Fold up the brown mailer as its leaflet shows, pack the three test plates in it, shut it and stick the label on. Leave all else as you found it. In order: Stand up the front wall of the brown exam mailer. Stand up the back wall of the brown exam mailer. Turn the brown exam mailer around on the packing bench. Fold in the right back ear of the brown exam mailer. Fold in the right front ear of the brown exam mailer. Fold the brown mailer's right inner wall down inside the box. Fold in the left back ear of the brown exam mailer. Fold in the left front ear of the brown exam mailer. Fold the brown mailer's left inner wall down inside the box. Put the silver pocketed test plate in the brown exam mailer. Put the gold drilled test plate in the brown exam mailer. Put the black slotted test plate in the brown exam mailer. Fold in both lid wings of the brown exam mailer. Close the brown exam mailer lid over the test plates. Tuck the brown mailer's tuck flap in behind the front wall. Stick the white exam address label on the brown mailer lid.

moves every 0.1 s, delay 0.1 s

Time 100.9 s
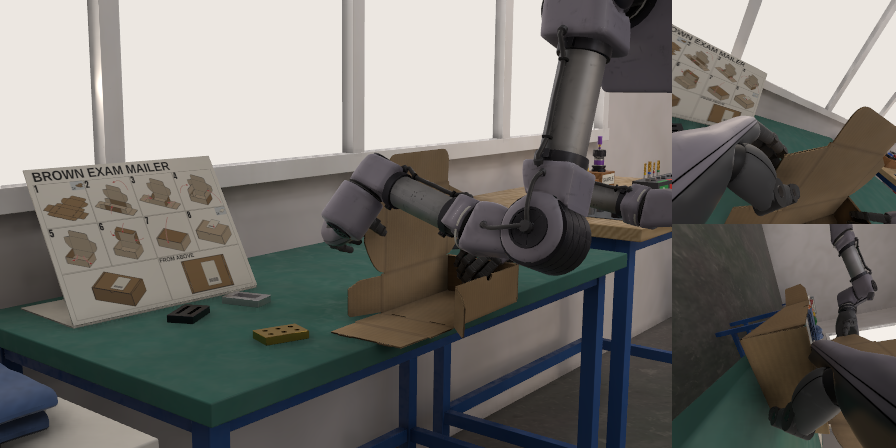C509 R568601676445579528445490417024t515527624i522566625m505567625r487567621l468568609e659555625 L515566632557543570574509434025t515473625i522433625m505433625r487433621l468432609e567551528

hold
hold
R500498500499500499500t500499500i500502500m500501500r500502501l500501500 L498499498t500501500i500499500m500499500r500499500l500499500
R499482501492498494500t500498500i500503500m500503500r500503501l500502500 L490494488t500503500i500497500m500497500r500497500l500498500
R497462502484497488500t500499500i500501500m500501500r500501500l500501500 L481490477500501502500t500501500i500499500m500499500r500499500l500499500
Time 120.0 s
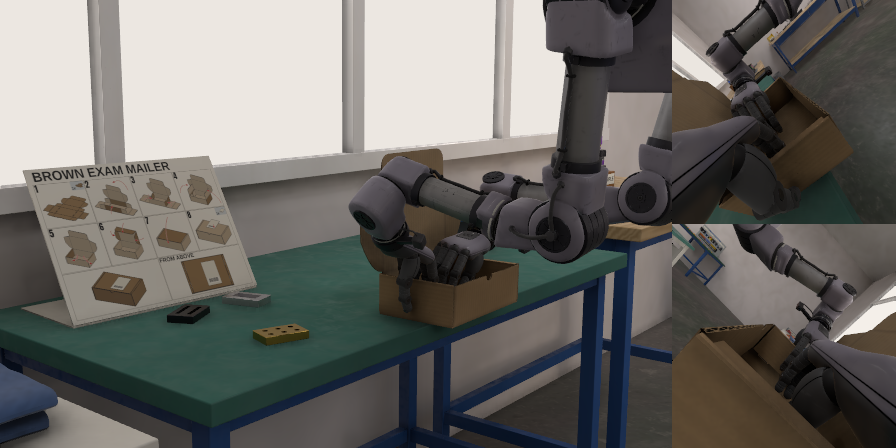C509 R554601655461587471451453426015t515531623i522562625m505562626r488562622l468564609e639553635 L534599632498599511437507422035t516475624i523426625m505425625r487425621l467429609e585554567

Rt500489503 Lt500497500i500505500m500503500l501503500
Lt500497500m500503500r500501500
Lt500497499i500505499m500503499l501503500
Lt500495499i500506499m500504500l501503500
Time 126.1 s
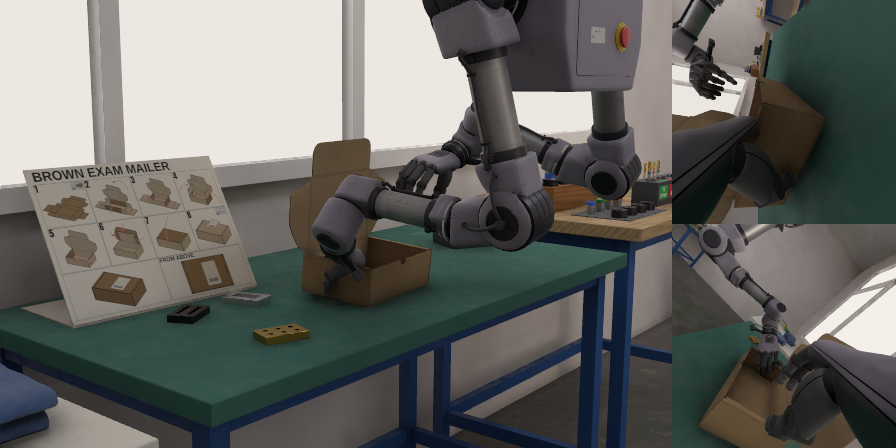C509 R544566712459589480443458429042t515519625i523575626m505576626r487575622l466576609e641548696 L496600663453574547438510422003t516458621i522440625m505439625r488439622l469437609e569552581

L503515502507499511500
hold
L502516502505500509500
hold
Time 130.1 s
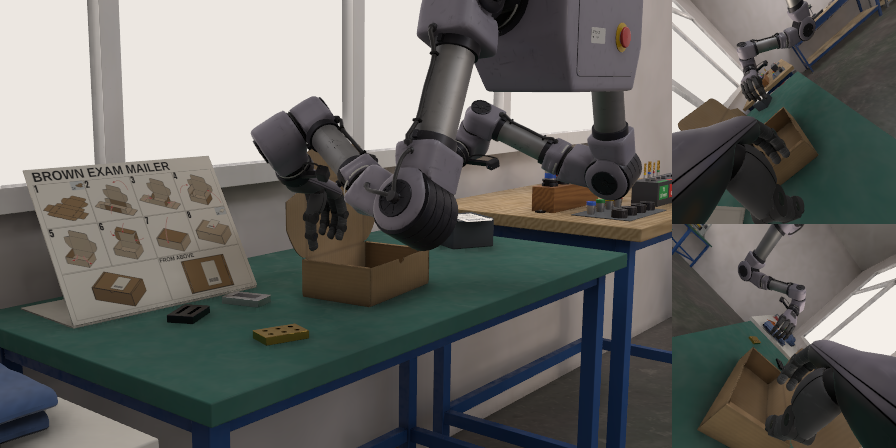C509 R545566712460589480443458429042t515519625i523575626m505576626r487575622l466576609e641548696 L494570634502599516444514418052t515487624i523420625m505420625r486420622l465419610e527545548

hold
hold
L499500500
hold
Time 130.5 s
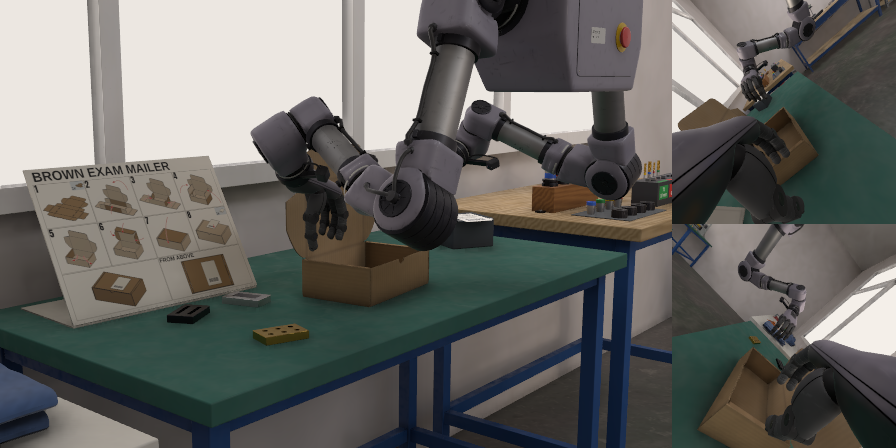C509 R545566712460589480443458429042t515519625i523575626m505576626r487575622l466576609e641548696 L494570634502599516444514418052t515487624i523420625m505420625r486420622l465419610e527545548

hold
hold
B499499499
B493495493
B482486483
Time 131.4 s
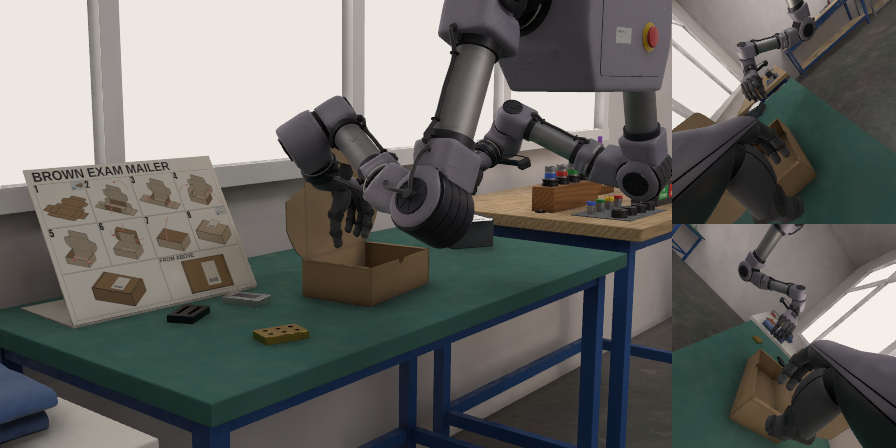C509 R571566715458589484437458435042t515519625i523575626m505576626r487575622l466576609e669548689 L513570642504599515437514424052t515487624i523420625m505419625r486420622l465419610e539545554

B458468459
B466474467
B477483478
B490493490
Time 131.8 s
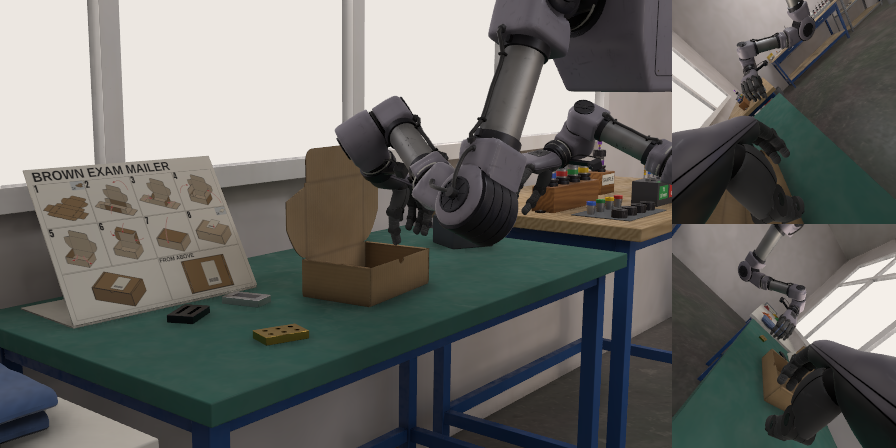C509 R603566715456589488430458442042t515519625i523575626m505576626r487575622l466576609e694548679 L537570648505599515429514431052t515487624i523420625m505419625r486420622l465419610e552545558

hold
hold
hold
hold
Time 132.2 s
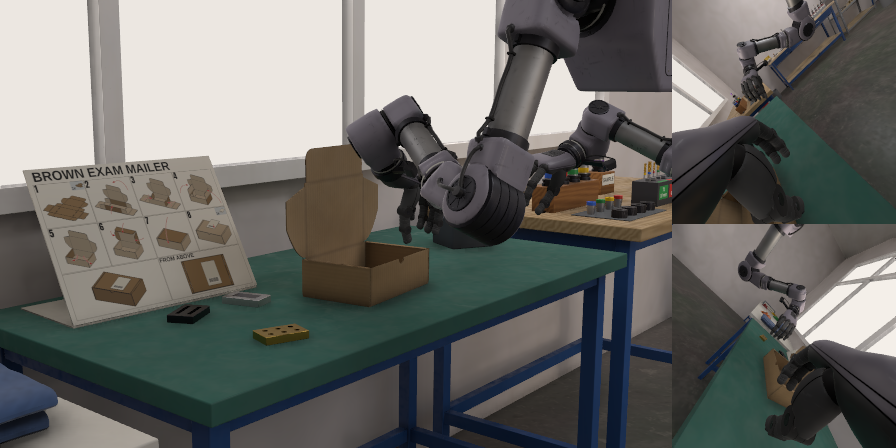C509 R603566714456589489430458443042t515519625i523575626m505576626r487575622l466576609e694548679 L538570649505599515428514432052t515487624i523420625m505419625r486420622l465419610e552545558

hold
hold
L473505495499496502500t500499500i500501500m500501500r500501500l500501500
L447511490498493503500t500497500m500502500r500502500
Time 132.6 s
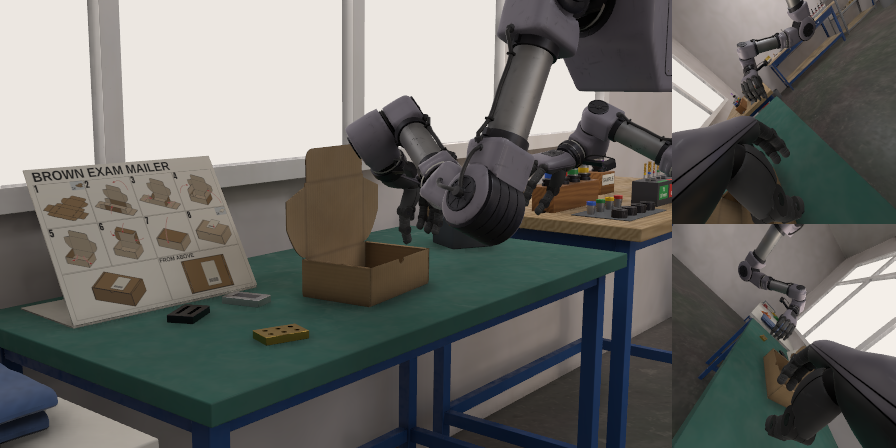C509 R604566714456589489430458443042t515519625i523575626m505576626r487575622l466576609e694548679 L537570649505599515429514431052t515487624i523420625m505419625r486420622l465419610e548543556

L431512487498491504500t501496500m500501500l500502500
L431512488499490504500t501491500i500504500m500502500r500502500l501503500
L434513488499490504500t500498500i500503500m500503500r500502500
L434513488498491505500t500495500i500503500r500503500l501502500
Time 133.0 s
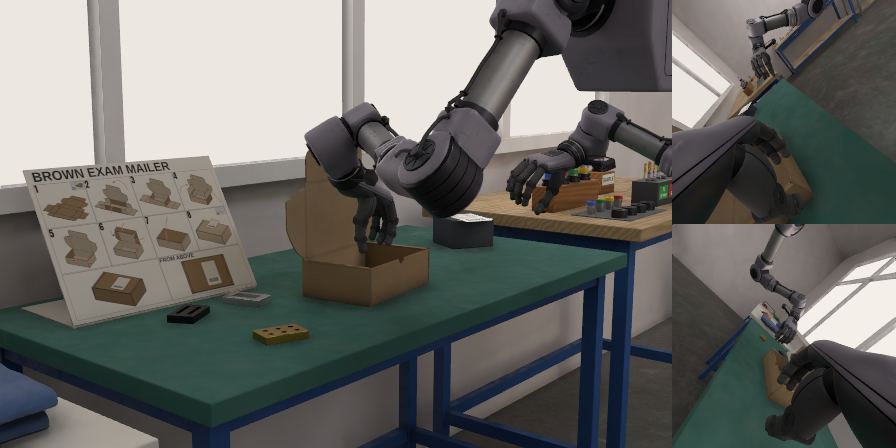C509 R604566714456589489430458443042t515519625i523575626m505576626r487575622l466576609e694548679 L510575643498599512438508422044t515481624i523423625m505422625r486422622l465422609e531530550

L432513488498491505500t500502500i500501500m500501500r500501500
L433513490498491505500i500501500m500501500r500501500
L437513497498491504500
L444512507498491504500t500502500i500499500m500499500r500499500l500499500
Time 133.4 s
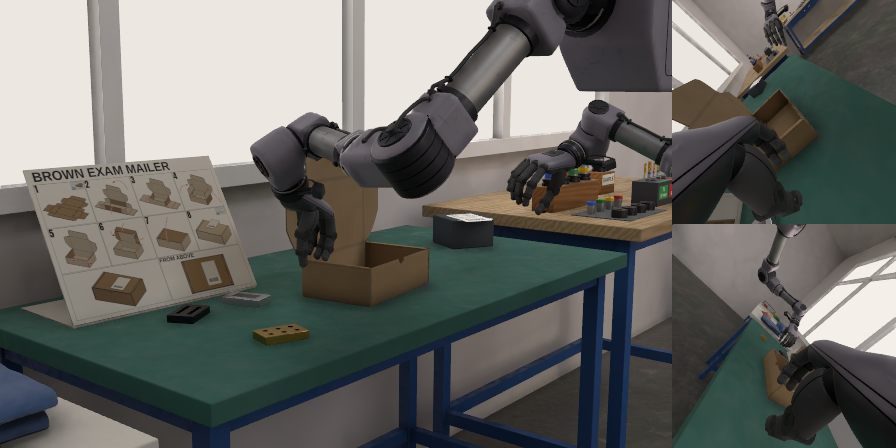C509 R604566714456589489429458443042t515519625i523575626m505576626r487575622l466576609e694548679 L482581638491599509448503415042t515481624i523425625m505424625r487424622l466423609e524528557

L459510516499493503500t500504500i500496500m500496500r500496500l499497500
L475508521499496502500t500502500i500498500m500498500r500498500l500498500
L485506522499498501500t500504500i500496500m500496500r500496500l499496500
L488505523500498501500t500502500i500499500m500499500r500499500l500499500
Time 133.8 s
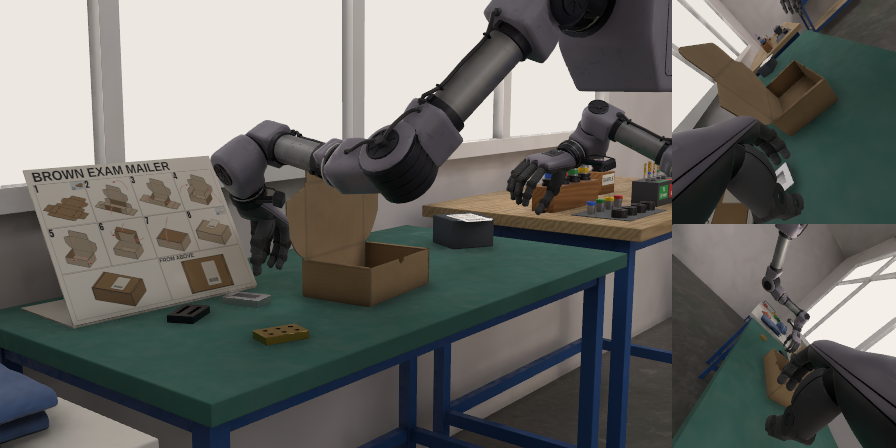C509 R604566714456589489429458443042t515519625i523575626m505576626r487575622l466576609e694548679 L466585644488599507456501410048t515484624i523422625m505421625r486422622l465421610e522532574

L489504524500498501500t500505500i500496500m500496500r500496500l499496500
L489505523500498501500t500501500i500499500m500499500r500499500l500499500
L490504523t500504500i500496500m500496500r500496500l499496500
L490504522500498500500t500501500i500499500m500499500r500499500l500499500
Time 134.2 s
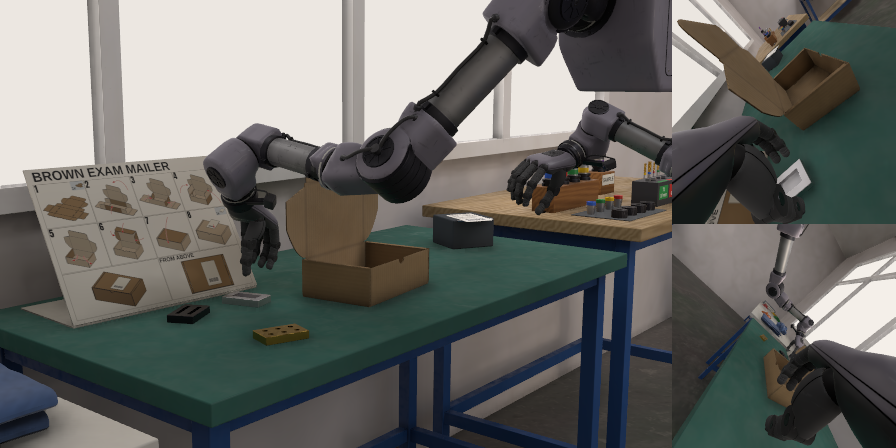C509 R604566714456589489429458443042t515519625i523575626m505576626r487575622l466576609e694548679 L461587654488599507458501409054t515488624i524419625m505418625r486419622l465418610e521533588

L490504522499498500500t500504500i500495500m500496500r500496500l499497500
L490504520499498501500t500507500i501493500m500494500r499493500l499495500
L494502514500499501500t500507500i501493500m500493500r499493500l499495499
hold
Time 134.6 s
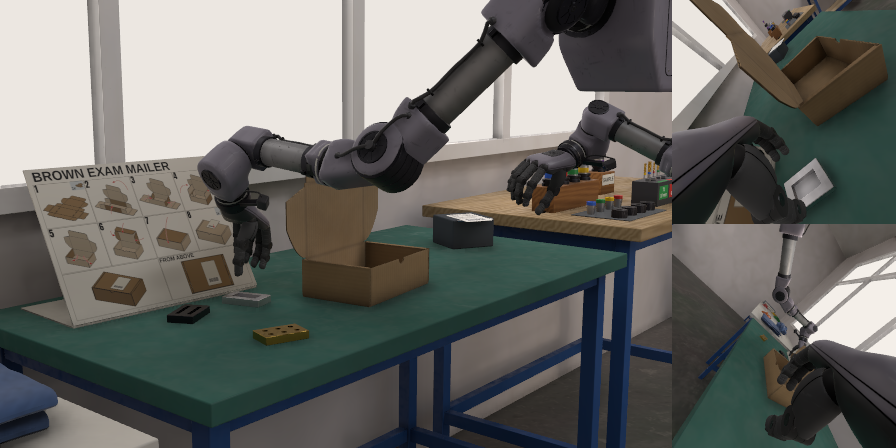C509 R604566714456589489429458443042t515519625i523575626m505576626r487575622l466576609e694548679 L457588663487599506460500408066t515494624i524412625m505413625r486412622l463412609e519531600

hold
Ll500499500
L499502500
L499517499
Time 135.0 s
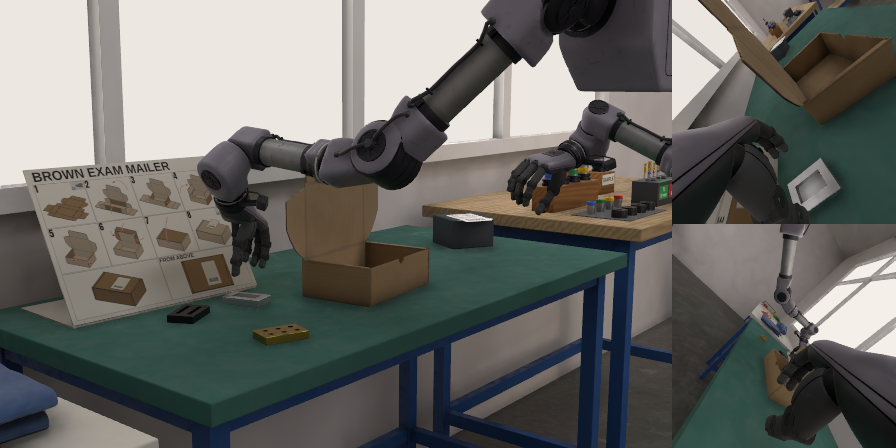C509 R604566714456589489429458443042t515519625i523575626m505576626r487575622l466576609e694548679 L457588663487599506460500408072t515497624i524410625m505409625r485410622l463410609e519531600

L498531499500501500500
L500535499
L500527501
L500516500
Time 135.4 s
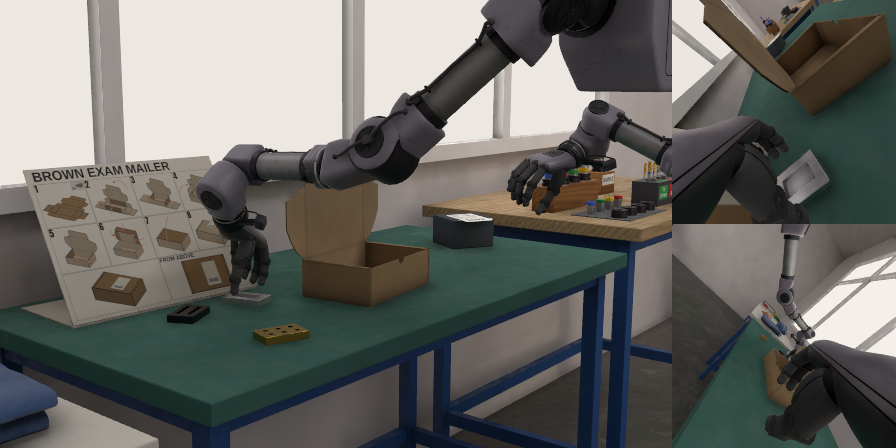C509 R604566714456589489429458443042t515519625i523575626m505576626r487575622l466576609e694548679 L456601663487599506459500409072t515497624i524410625m505409625r485410622l463410609e519528606

hold
hold
Lt500498500i500502500m500502500r500502500l500502501
Lt500495500i499506500m500505500r500505500l501505501
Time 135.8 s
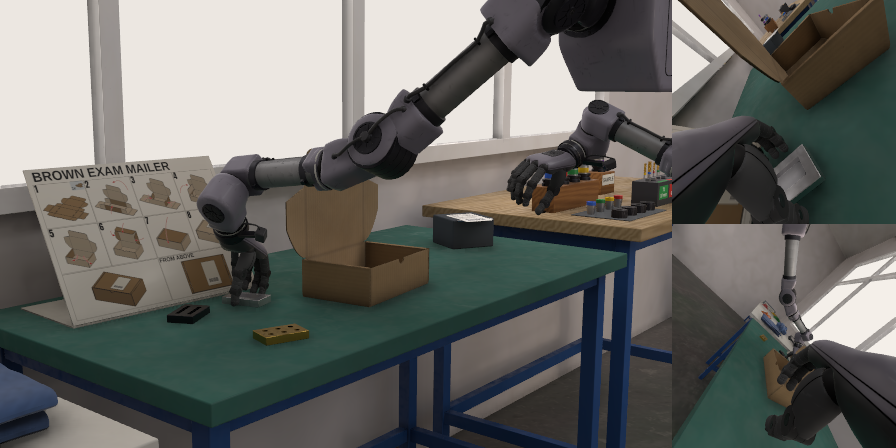C509 R604566714456589489429458443042t515519625i523575626m505576626r487575622l466576609e694548679 L456603663487599506460500409072t515496624i524410625m505410625r485410622l463410609e518528607

Lt500491500i499509500m500508500r501508500l502508500
Lt500490500i499510500m500510500r501510500l502508500
Lt500489500i499510500m500511500r501511500l501507499
Lt500490500i499510500m500511500r501511500l501507499
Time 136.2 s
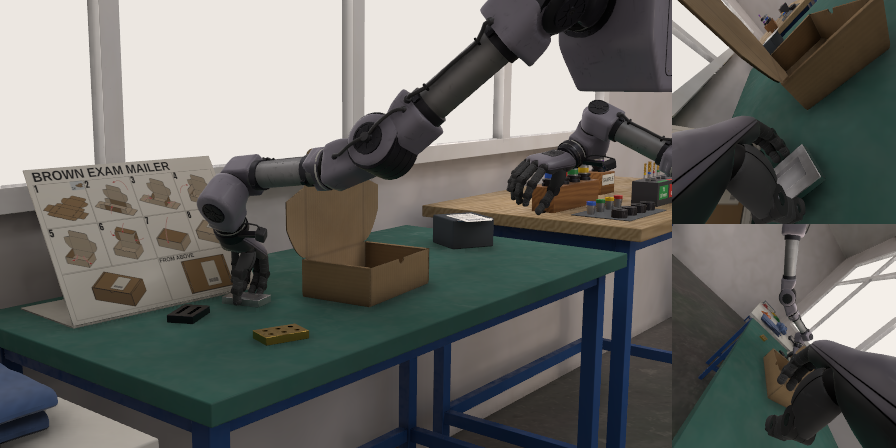C509 R604566714456589489429458443042t515519625i523575626m505576626r487575622l466576609e694548679 L456603663487599506460500409049t515486624i523422625m505421625r486422622l465422610e518528607

Lt500503500i500501500m500505500r500505500l501503500
Lt501493499i500503499m500501499r500501500l501504500
Lt502476495i499510498m500503498r500502500
Lt503462489i499518496m500507497r500503499
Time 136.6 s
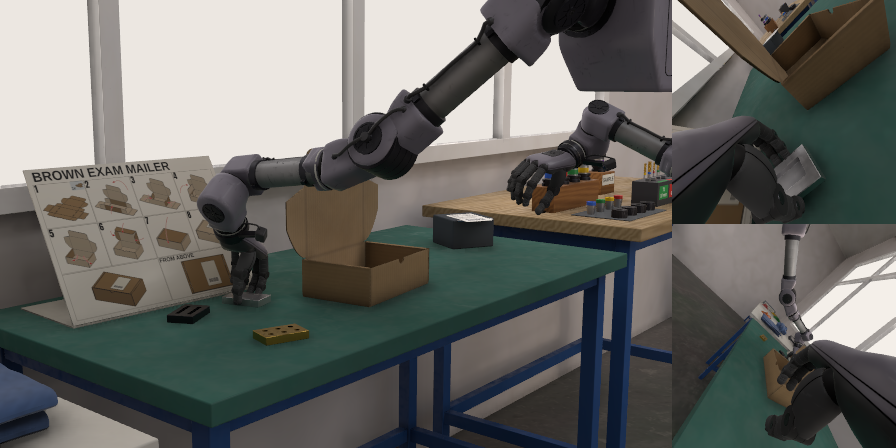C509 R604566714456589489429458443042t515519625i523575626m505576626r487575622l466576609e694548679 L456603663487599506460500409046t515485624i523424625m505424625r487426622l467427610e518528607

Lt503461488i498520495m500510497r500505499
Lt503461487i498523494m500513497l500501500
Ll500502500
L500501500
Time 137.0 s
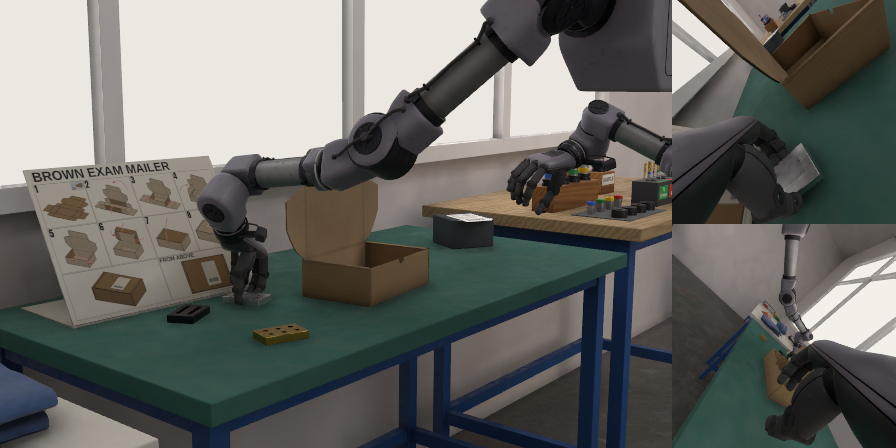C509 R604566714456589489429458443042t515519625i523575626m505576626r487575622l466576609e694548679 L456602663487599506460500409044t515483624i523424625m505423625r487427621l467429610e519528607

Lt504462488
Lt504464489i498522495r500503500
Lt504465489i498521495m500512497
Lt503466490i498520495m500511497
Lt503468491i498519496
Lt503469491r500502500
hold
Lt503470492
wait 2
L500481499
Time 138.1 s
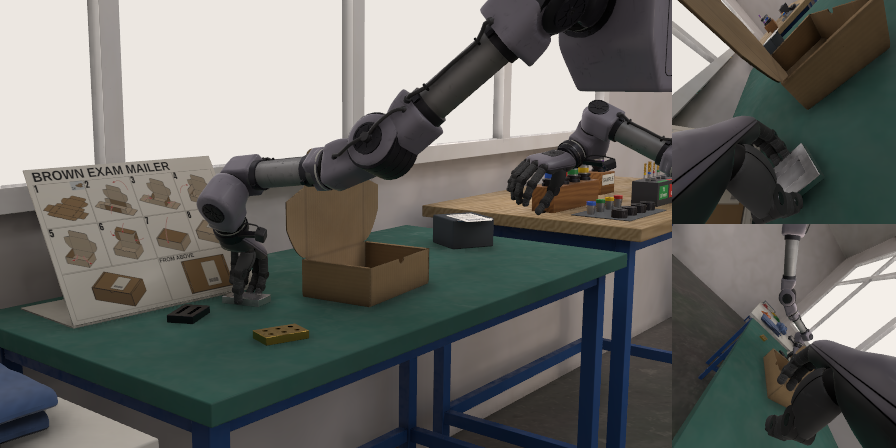C509 R604566714456589489429458443042t515519625i523575626m505576626r487575622l466576609e694548679 L456602663487599506459500409044t515483624i523424625m505424625r487427621l467430610e518528607

L502463495
L509460478500502500500
L519468460500503500500
L528477446500504499500
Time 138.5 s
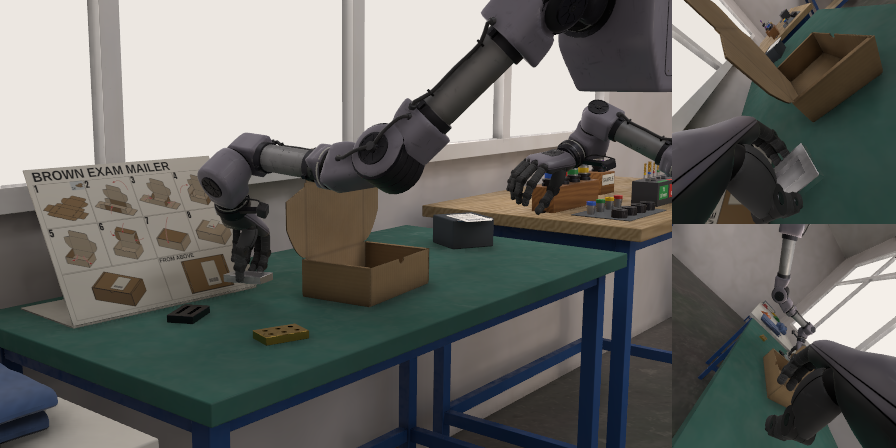C509 R604566715456589489430458443042t515519625i523575626m505576626r487575622l466576609e694548679 L460588655486599506458500409044t515483624i523424625m505423625r487427621l467430610e521533588

L535482444500505499500
L546483460500507499500t504469492
L558481481500508499500
L562484507500507498500
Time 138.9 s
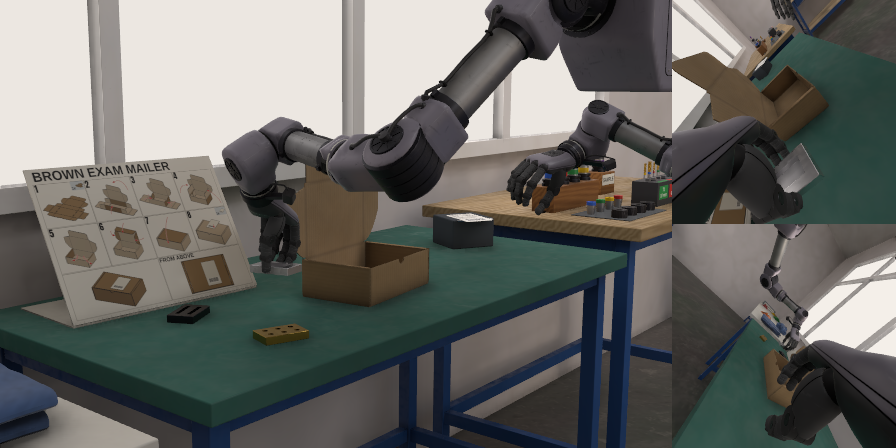C509 R604566714456589489430458443042t515519625i523575626m505576626r487575622l466576609e694548679 L478580638487599507450499413044t515483624i523424625m505424625r487427621l467430610e524528556

L560487526500506498500
L550493545501503499500
L541497556
L535499560
